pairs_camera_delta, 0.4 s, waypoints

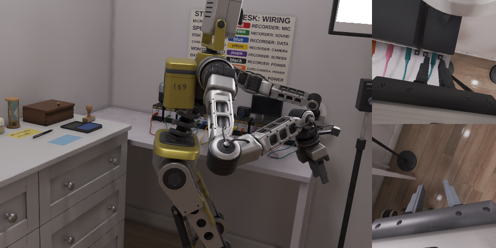R 422 164 1286, 39 86 34, 20 28 -94, 41. L 596 63 1975, 10 78 61, 91 17 -37, 20. Base. Camera 1346, 8 -96 -26

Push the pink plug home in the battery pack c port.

R: position x=+0 y=+0 z=+0 | L: position x=-22 y=-33 z=-29 rotation rx=-0.5 ry=+14.1 rz=+3.6 grip=+20 | base forward=+0 left=+0 turn_left=+0.0
